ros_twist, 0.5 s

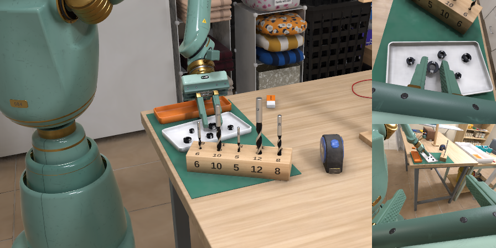R 436 -97 294, -20 94 -27, 88 30 38, 110. L 234 605 27, 68 35 -65, 46 -89 0, 23. Camera 1251 901 548, -84 -30 -44, -30 95 -7

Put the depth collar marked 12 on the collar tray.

right_twist: {linear: {x: 0.000, y: 0.000, z: 0.000}, angular: {x: 0.00, y: 0.00, z: 0.00}}
right_gripper: {position: 0.110}
left_twist: {linear: {x: 0.001, y: -0.002, z: -0.012}, angular: {x: 0.00, y: 0.00, z: 0.02}}
left_gripper: {position: 0.038}
